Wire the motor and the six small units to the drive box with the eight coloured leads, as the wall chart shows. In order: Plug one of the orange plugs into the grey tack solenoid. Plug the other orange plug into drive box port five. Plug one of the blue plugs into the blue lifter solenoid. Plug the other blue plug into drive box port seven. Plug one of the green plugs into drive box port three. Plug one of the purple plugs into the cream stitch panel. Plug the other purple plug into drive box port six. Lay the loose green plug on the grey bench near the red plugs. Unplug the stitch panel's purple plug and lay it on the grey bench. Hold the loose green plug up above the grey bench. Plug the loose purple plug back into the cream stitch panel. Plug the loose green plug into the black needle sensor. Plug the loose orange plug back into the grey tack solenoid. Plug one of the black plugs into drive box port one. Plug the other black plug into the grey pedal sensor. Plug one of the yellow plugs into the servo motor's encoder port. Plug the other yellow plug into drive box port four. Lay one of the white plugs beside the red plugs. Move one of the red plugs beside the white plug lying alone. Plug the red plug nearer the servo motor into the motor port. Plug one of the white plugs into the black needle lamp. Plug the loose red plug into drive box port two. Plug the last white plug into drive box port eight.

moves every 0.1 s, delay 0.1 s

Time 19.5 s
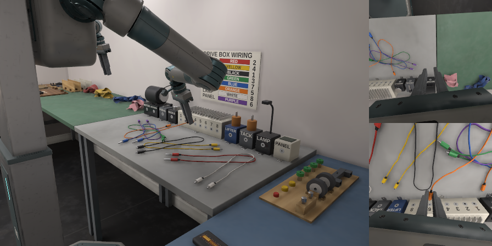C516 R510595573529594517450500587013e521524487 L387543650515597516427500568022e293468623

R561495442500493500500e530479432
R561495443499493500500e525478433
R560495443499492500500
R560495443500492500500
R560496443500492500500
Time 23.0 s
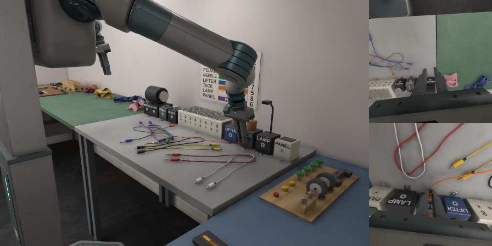C516 R566606539522596520433500575013e536512447 L386543650515597516427500568022e293468623

R509499507
hold
R500500500500500500500
R500499500501500499500
hold
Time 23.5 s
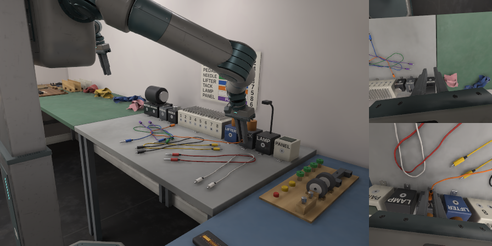C516 R567606539522596519433500575013e536512449 L386543650515597516427500568022e293468623

hold
hold
hold
L510505496
R500499500501500500510 L521512493
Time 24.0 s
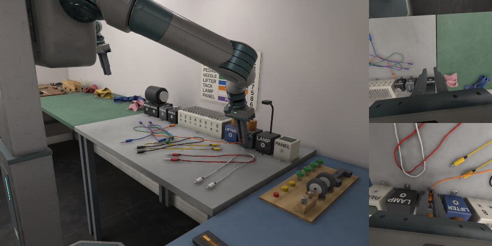C516 R567606539523595519433500575013e536512448 L387543650515597516427500568022e293468623

L537521488
R499497499 L549527485
R493490493 L559533482
R487480486 L565536480
R481467476 L568539478e585501532
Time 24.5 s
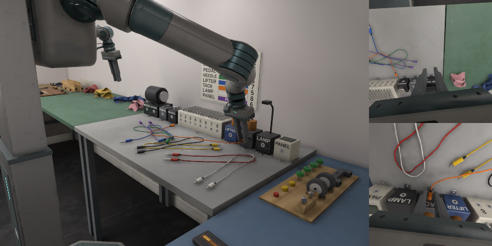C516 R566604538523595520433500575023e537511445 L407555645515598516427500568022e315465636

R477458466 L569539477
R479451453500501501500 L569539478
R483449442499502502500 L569539478500501499500
R489448435498502503500 L569540478
R491448432498502503500 L570540479e585524502
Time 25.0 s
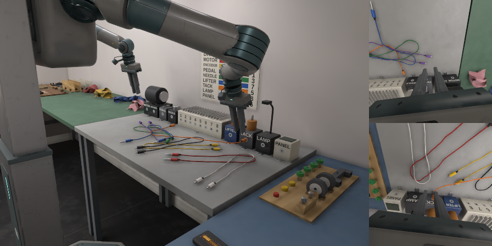C516 R559587522523595520435500576023e538502429 L433570638515598516427500568022e343468644

R492449431498502503500 L570539479e584525496
R492449431498502503500 L570539480
R492449431498502504500 L570539480
R492449431497503504500 L568539480
R492449431 L561535482501501499500
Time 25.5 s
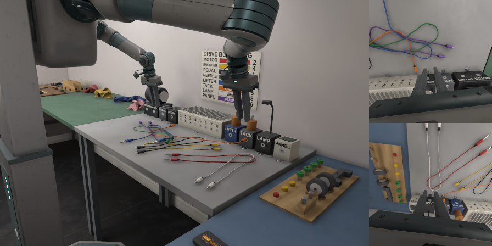C516 R556566494520597517437499577023e534486403 L462587630515598516427500569022e377479643

R492450433499502502500 L552529485
R493454439499502501500 L539521490
R493460448 L527514493
R494470461500502500500 L514508497
R496479473
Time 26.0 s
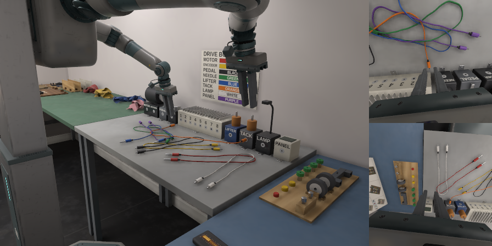C516 R554548469519597515439499579023e520471379 L480598624515598516428500569022e398489635

R497487485
hold
hold
hold
hold
hold
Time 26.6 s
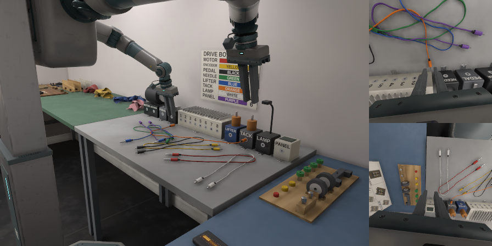C516 R554544464519597515440499580023e515467373 L482598624515597516428500569022e400490634

hold
hold
R498499501 L498499501
R497499501 L497499502
hold
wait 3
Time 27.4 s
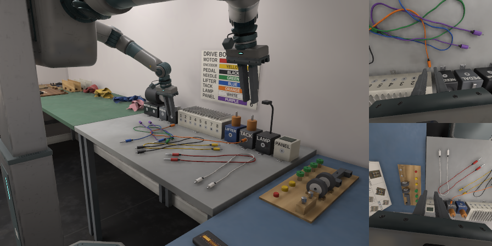C516 R553544464519597515440499580023e515467374 L481598625515597516428500569022e399490634

L500508499500501500500
L500518499500502500500
L500528498500503500500
L500533499500503500500
L500531499
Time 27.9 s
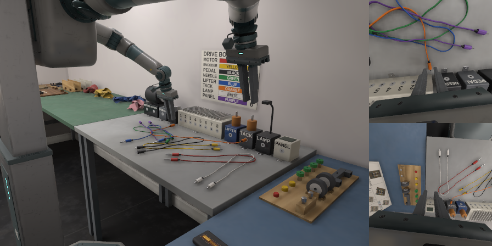C516 R553544464519597515440499580023e515467374 L481604624515598516429500571022e400493633

L500526499
L499518500
L499512500
hold
hold
